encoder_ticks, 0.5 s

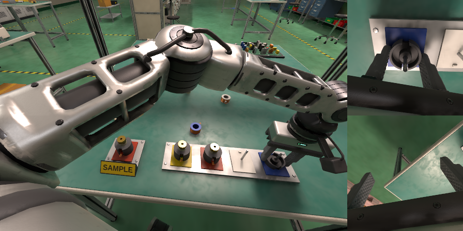R joints 41 107 -7 114 -61 115 -145, 250 -420 281, 0 1 -100, 20 98 1, 110. L joints 96 -17 -107 61 105 -76 82, 416 -152 30, 0 0 -100, -11 99 0, 48. Torso joints 325. Base. Head 24 45. Camera 115 33 402, 65 29 -70, 41 -91 0
2518,3270,1972,3347,1359,3359,398,110,3141,1852,826,2745,3238,1182,2985,48,325,0,0,2048,2320,2556

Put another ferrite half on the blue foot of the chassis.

2517,3270,1972,3346,1359,3359,398,110,3142,1852,827,2745,3238,1181,2985,59,326,0,0,2048,2318,2555
